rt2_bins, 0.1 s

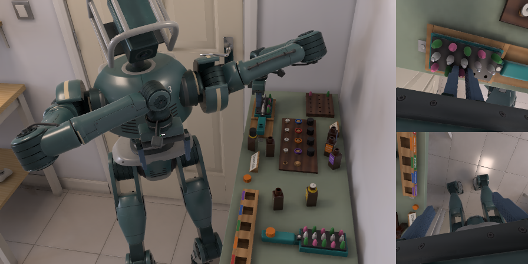R 288 19 242, 0 0 -100, 0 -100 0, 110. L -163 460 46, -1 1 -100, 90 -43 -2, 14. Base. Camera 1098 -28 952, -78 14 -61, 23 97 -7

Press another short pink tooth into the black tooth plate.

0 128 128 128 128 128 128 0 128 128 129 128 128 128 197 128 128 128
